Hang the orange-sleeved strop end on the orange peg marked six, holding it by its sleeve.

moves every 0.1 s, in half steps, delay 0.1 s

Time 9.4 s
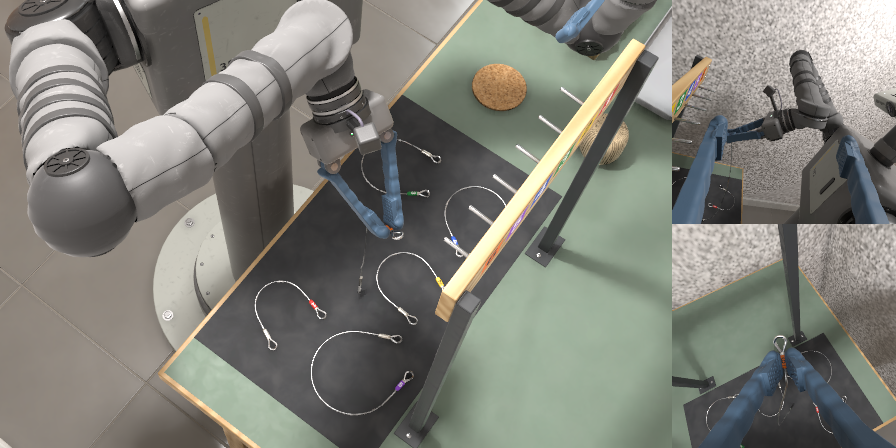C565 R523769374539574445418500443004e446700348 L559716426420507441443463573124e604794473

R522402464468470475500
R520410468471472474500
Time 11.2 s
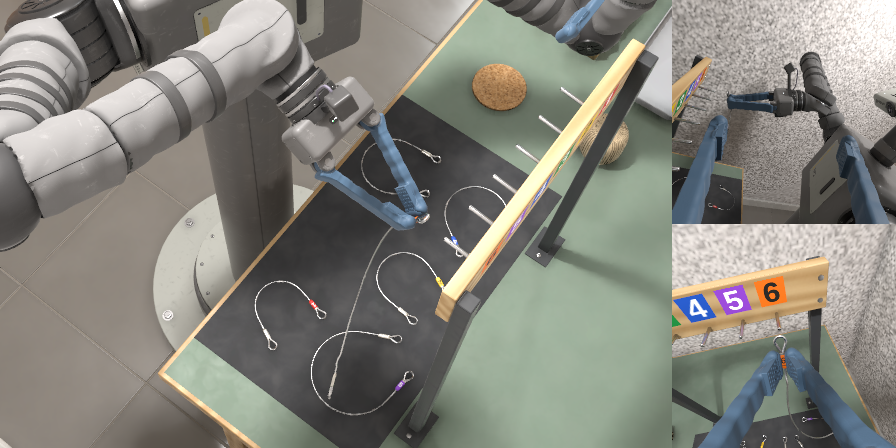C565 R528745366566548442434500425004e426695348 L559716426420507440443463573124e604794473

hold
hold
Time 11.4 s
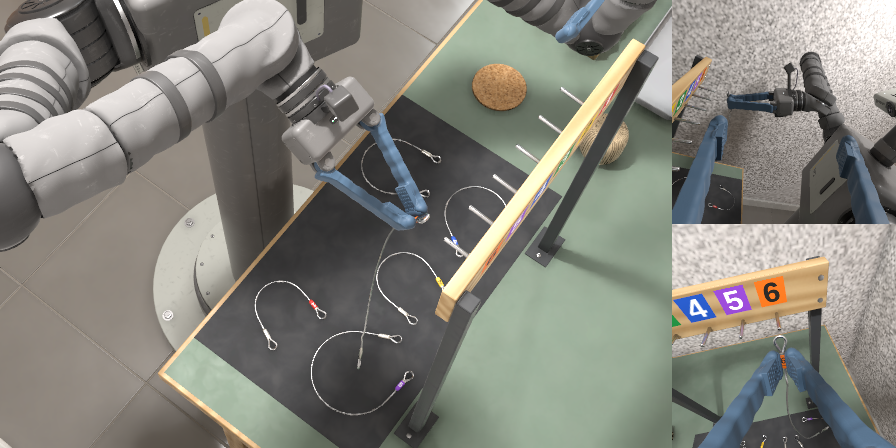C565 R528745366566548442434500425004e426695348 L559716426420507440443463573124e604794473

hold
hold
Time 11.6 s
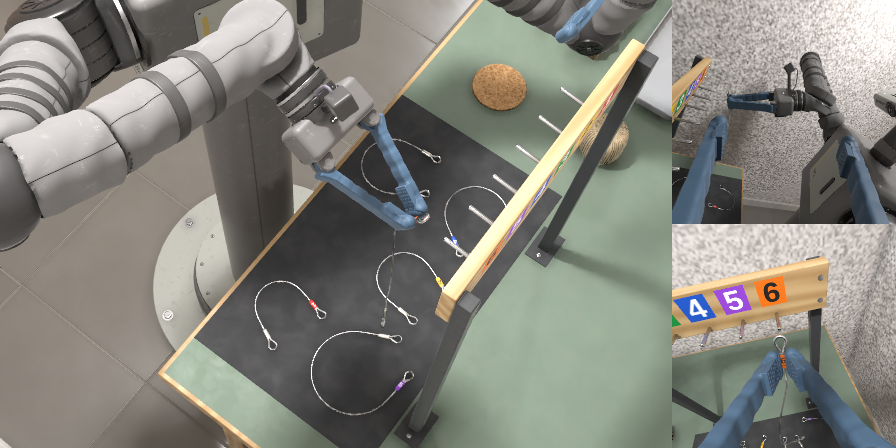C565 R528745366566548442434500425004e426695348 L559716426420507440443463573124e604794473

hold
hold
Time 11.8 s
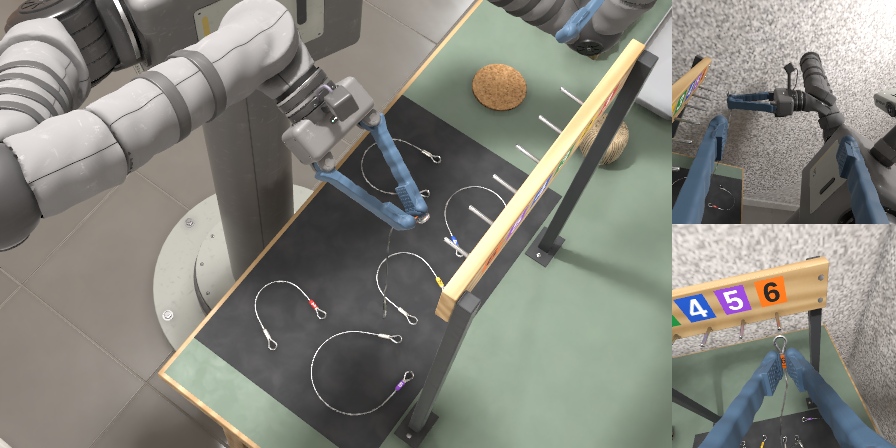C565 R528745366566548442434500425004e426695348 L559716426420507440443463573124e604794473

hold
hold
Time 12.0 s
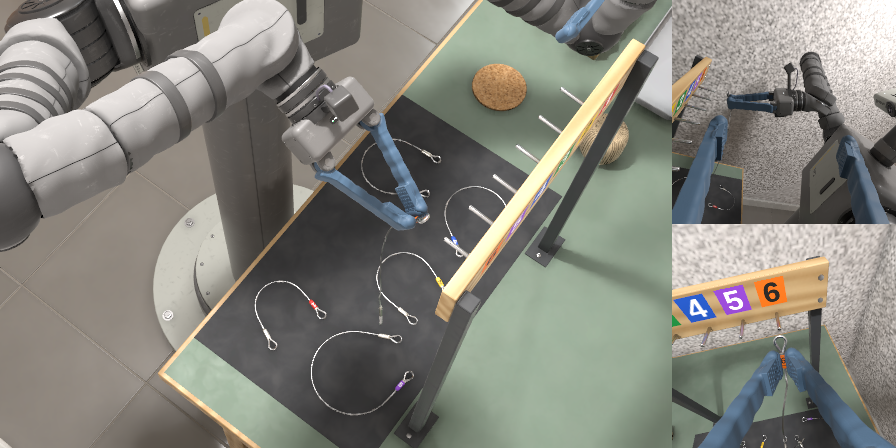C565 R528745366566548442434500425004e426695348 L559716426420507440443463573124e604794473

hold
hold
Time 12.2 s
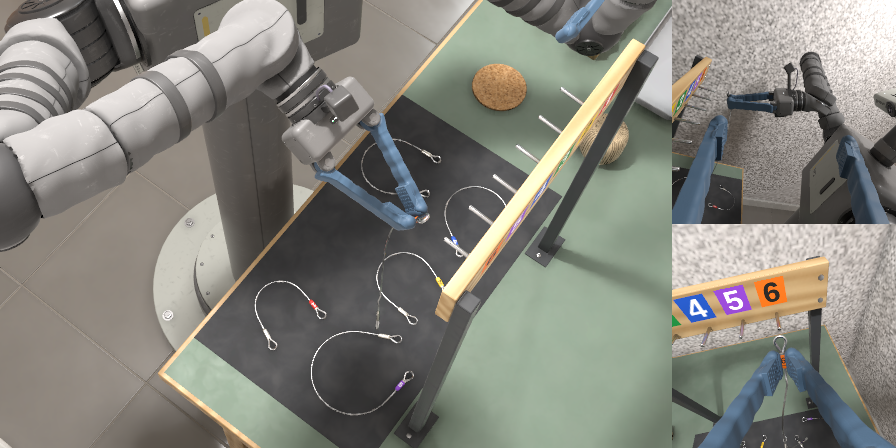C565 R528745366566548442434500425004e426695348 L559716426420507440443463573124e604794473

hold
hold
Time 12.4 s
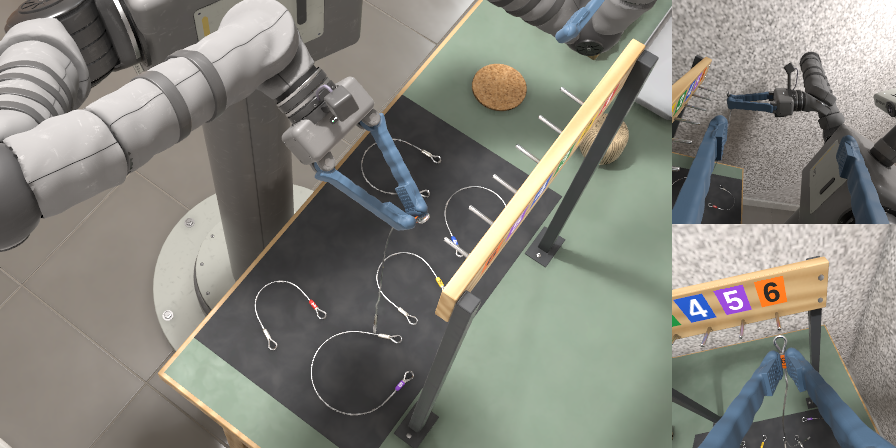C565 R528745366566548442434500425004e426695348 L559716426420507440443463573124e604794473

hold
hold
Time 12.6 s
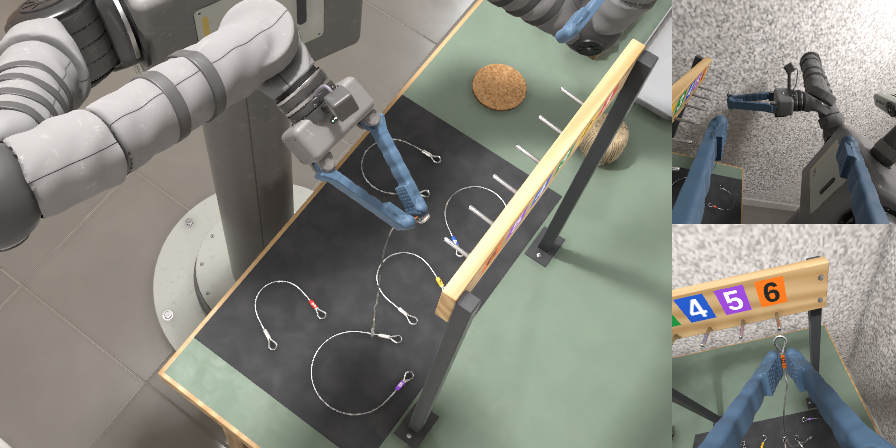C565 R528745366566548442434500425004e426695348 L559716426420507440443463573124e604794473

hold
hold
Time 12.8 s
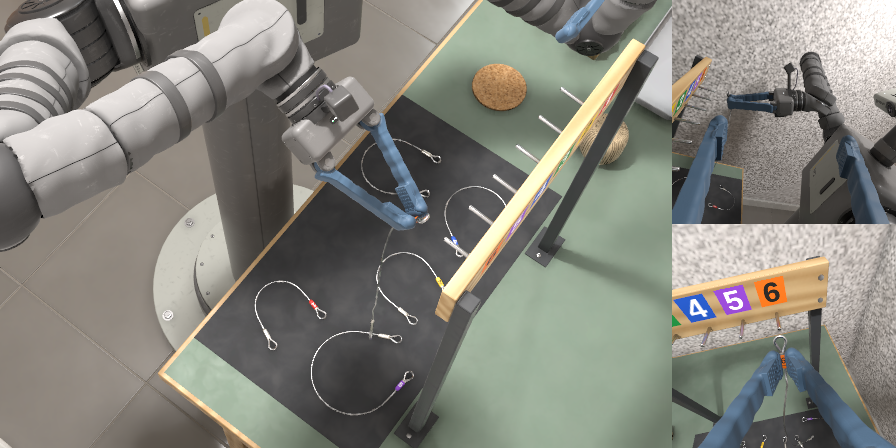C565 R528745366566548442434500425004e426695348 L559716426420507440443463573124e604794473

hold
hold
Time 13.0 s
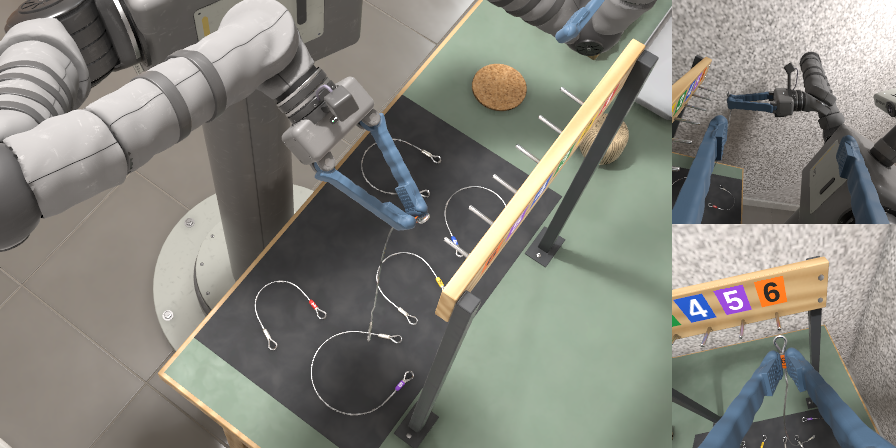C565 R528745366566548442434500425004e426695348 L559716426420507440443463573124e604794473

hold
hold
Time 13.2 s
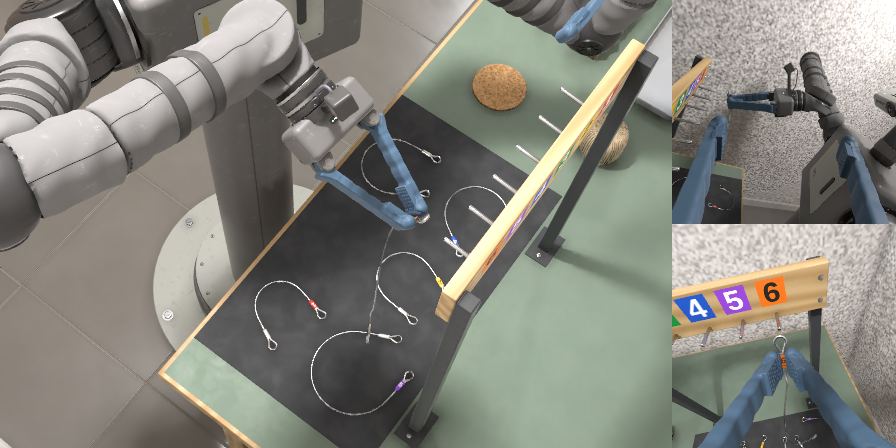C565 R528745366566548442434500425004e426695348 L559716426420507440443463573124e604794473

hold
hold
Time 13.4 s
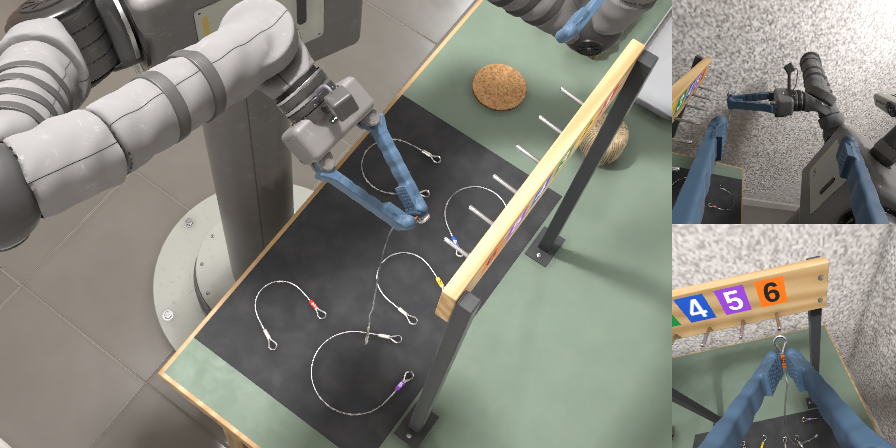C565 R528745366566548442434500425004e426695348 L559716426420507440443463573124e604794473

hold
hold
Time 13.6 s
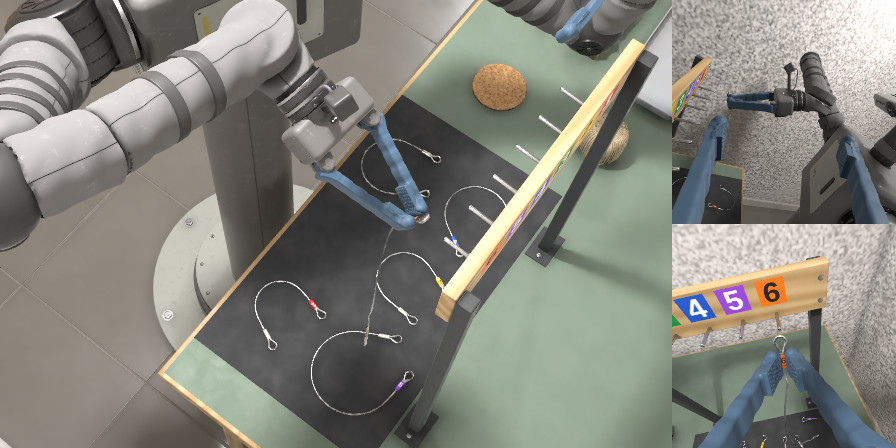C565 R528745366566548442434500425004e426695348 L559716426420507440443463573124e604794473

hold
hold
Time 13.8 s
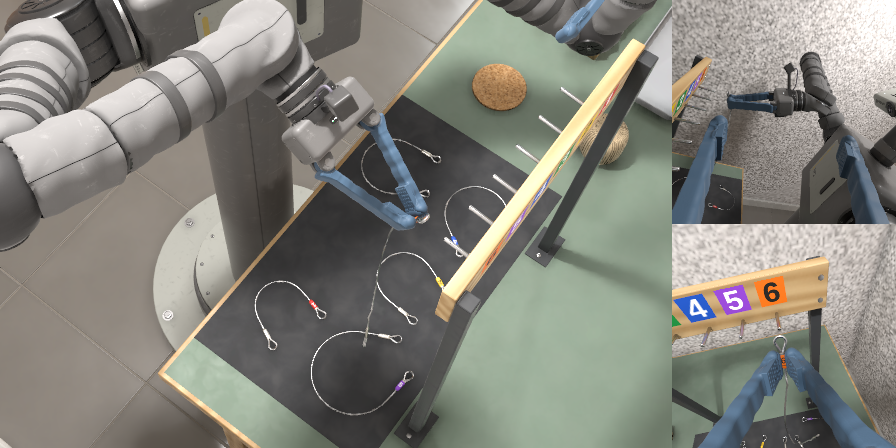C565 R528745366566548442434500425004e426695348 L559716426420507440443463573124e604794473

hold
hold
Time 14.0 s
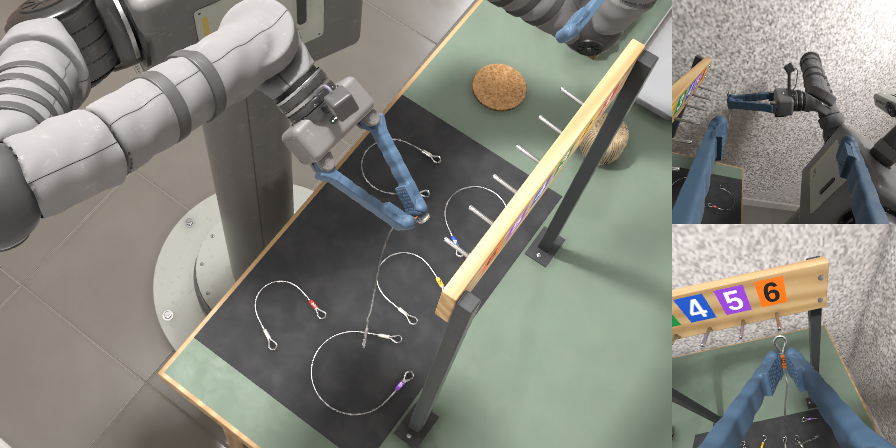C565 R528745366566548442434500425004e426695348 L559716426420507440443463573124e604794473

hold
hold
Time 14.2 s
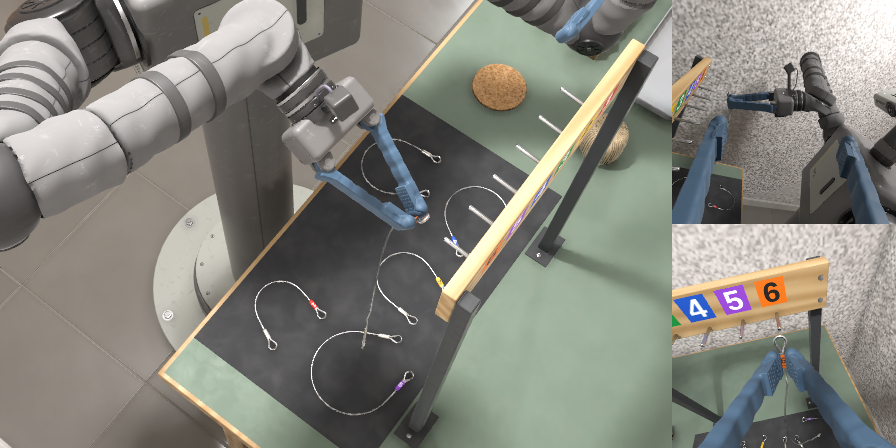C565 R528745366566548442434500425004e426695348 L559716426420507440443463573124e604794473

hold
hold
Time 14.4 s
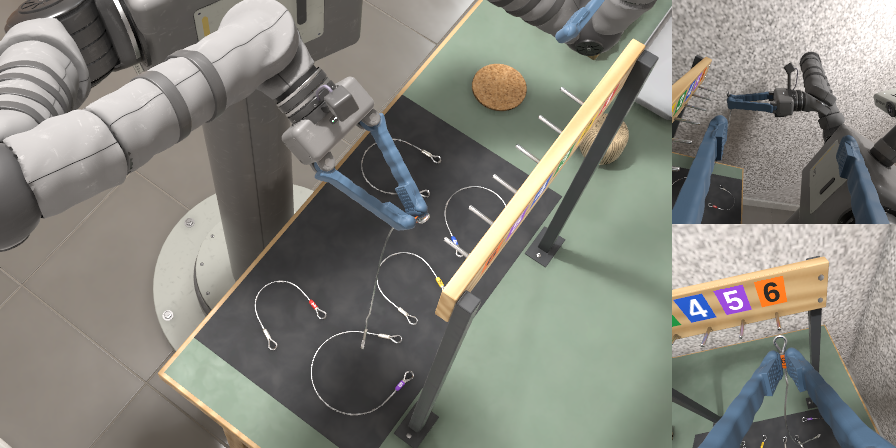C565 R528745366566548442434500425004e426695348 L559716426420507440443463573124e604794473

hold
R510504490
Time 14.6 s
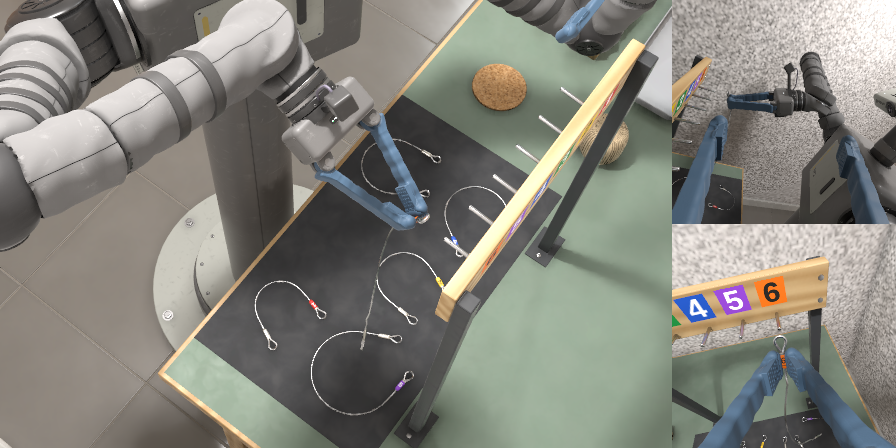C565 R528745366566548442434500425004e426695348 L559716426420507440443463573124e604794473

R520506481
R528508475e510510494
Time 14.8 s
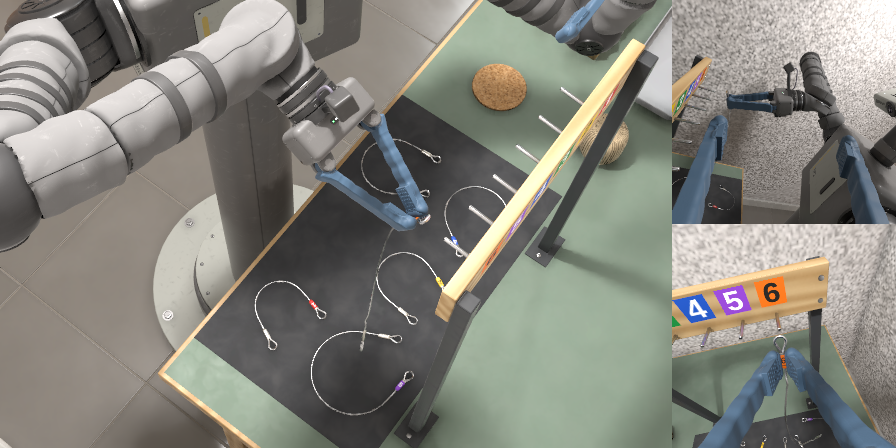C565 R529746365566548442434500425004e426695348 L559716426420507440443463573124e604794473

R530508476e510510494
R526506478e510510494
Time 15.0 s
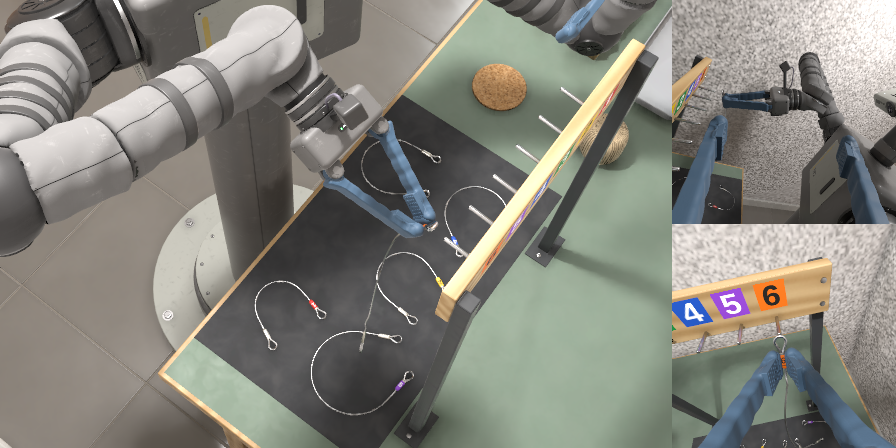C565 R531746363565549442434500425004e427696347 L559716426420507440443463573124e604794473

R524506482e510510494
R524508482496500495500e512510495
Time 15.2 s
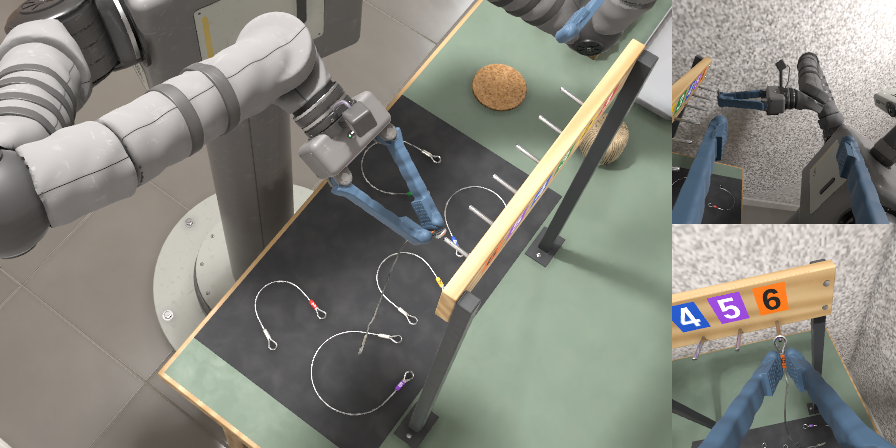C565 R533747361566549442434500425004e428697347 L559716426420507440443463573124e604794473

R524508482492500491500e516510495
R528510479489500487500e519502499
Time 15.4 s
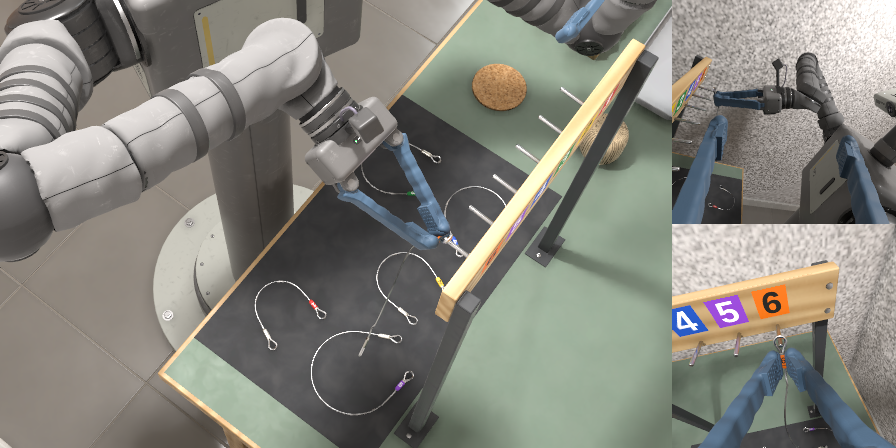C565 R535747360566548442434500425004e429697346 L559716426420507440443463573124e604794473

R527510481487500486500e519494506
R520508486e514492508
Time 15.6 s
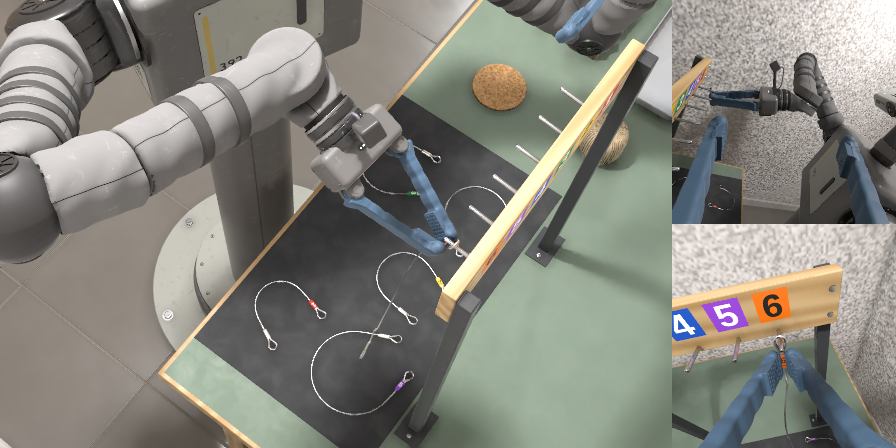C565 R537748358568543440434500425004e430698346 L559716426420507440443463573124e604794473

Re507492504
hold
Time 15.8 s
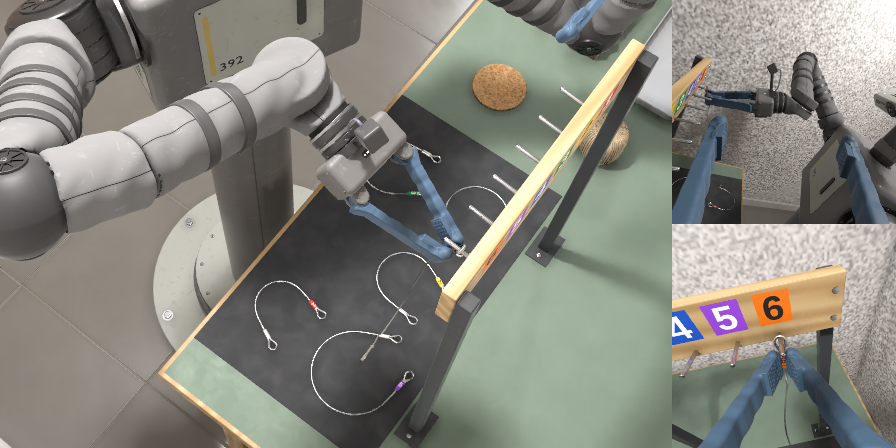C565 R539749357569540439434500425004e432697347 L559716426420507440443463573124e604794473

hold
hold
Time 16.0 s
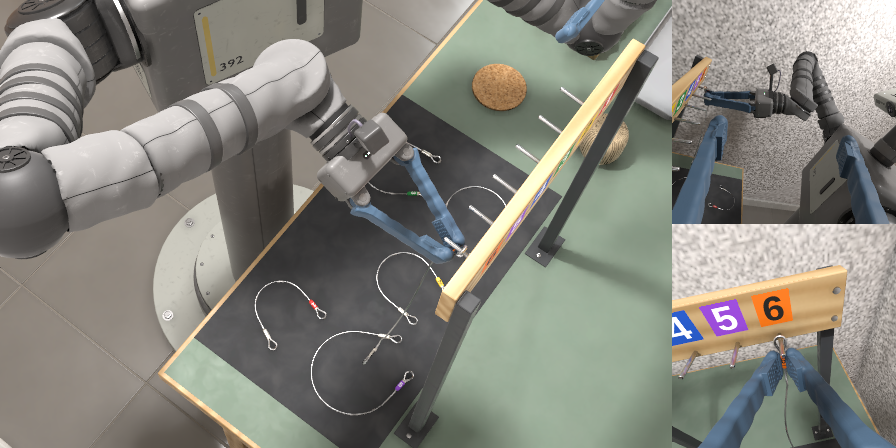C565 R539749357569539439434500425004e432697347 L559716426420507440443463573124e604794473

hold
hold
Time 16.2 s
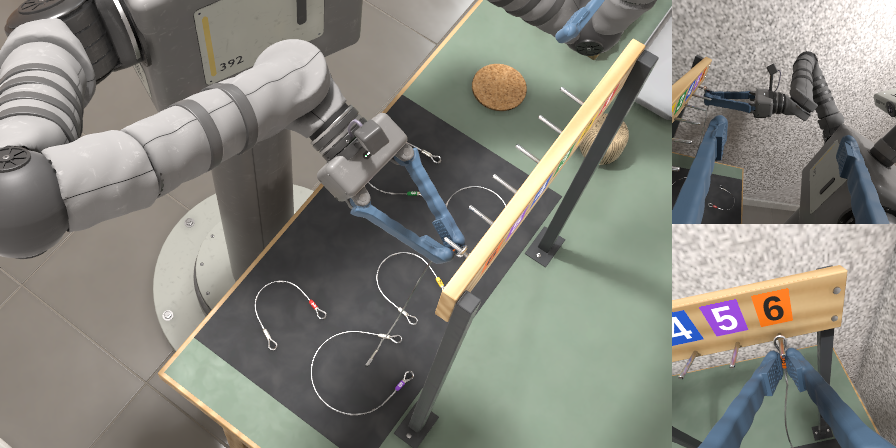C565 R539749357569539439434500425004e432697347 L559716426420507440443463573124e604794473

hold
hold
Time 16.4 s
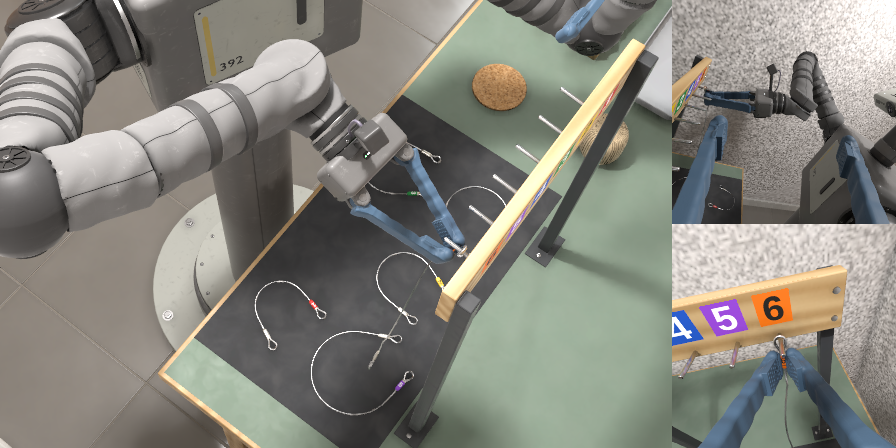C565 R539749357569539439434500425004e432697347 L559716426420507440443463573124e604794473

hold
hold
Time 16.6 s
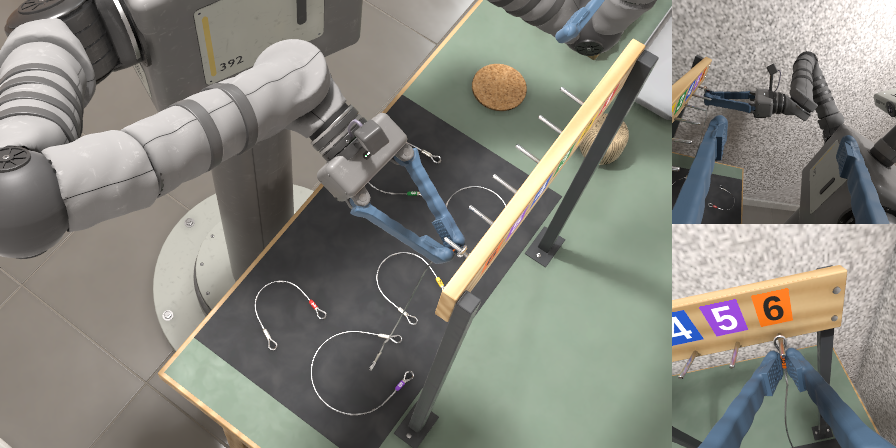C565 R539749357569539439434500425004e432697347 L559716426420507440443463573124e604794473

hold
hold
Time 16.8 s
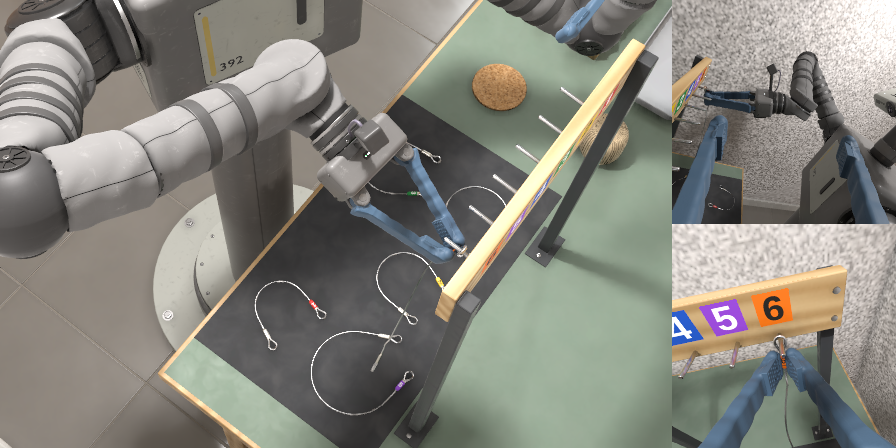C565 R539749357569539439434500425004e432697347 L559716426420507440443463573124e604794473

hold
hold
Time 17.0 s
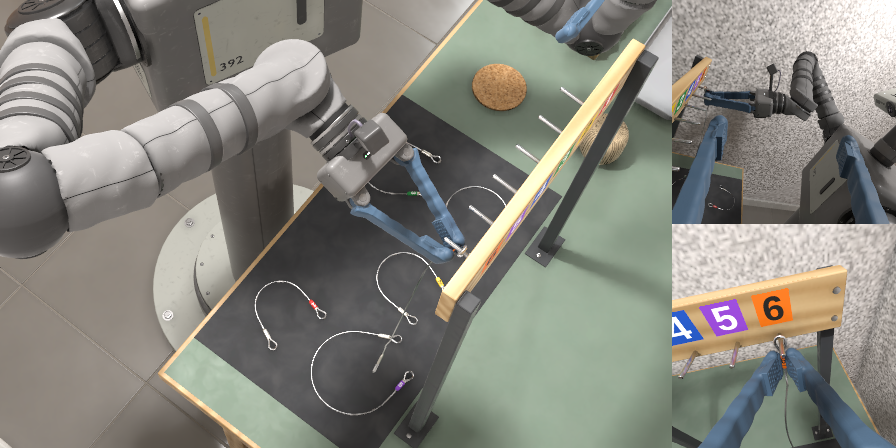C565 R539749357569539439434500425004e432697347 L559716426420507441443463573124e604794473

hold
hold
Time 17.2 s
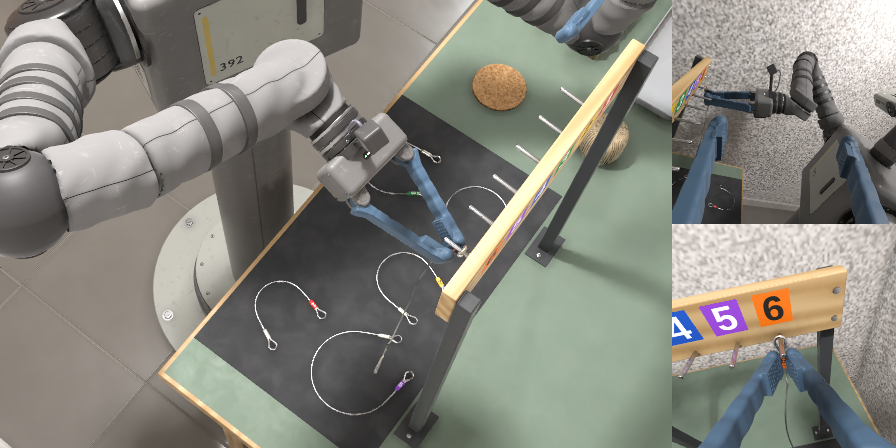C565 R539749357569539439434500425004e432697347 L559716426420507441443463573124e604794473

hold
hold
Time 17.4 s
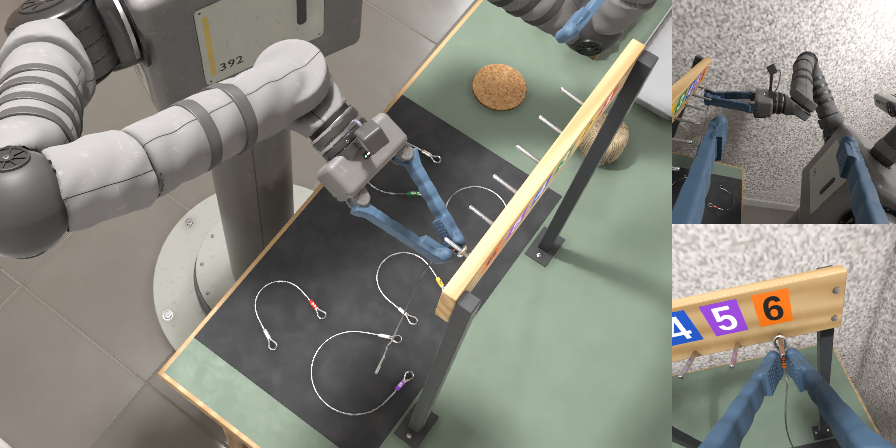C565 R539749357569539439434500425004e432697347 L559716426420507441443463573124e604794473

hold
hold
